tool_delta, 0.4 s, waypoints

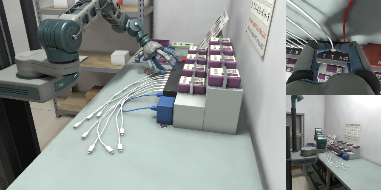R 114 422 1162, 60 71 -38, 77 -39 50, 86, tips 0 -22 156, 19 0 156, 0 83 158, -87 0 158. Base. Camera 1276, 0 44 90, 100 1 0

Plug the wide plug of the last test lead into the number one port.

R497502509502500499483t500512495i489500495m500490502r500500500 B500500500
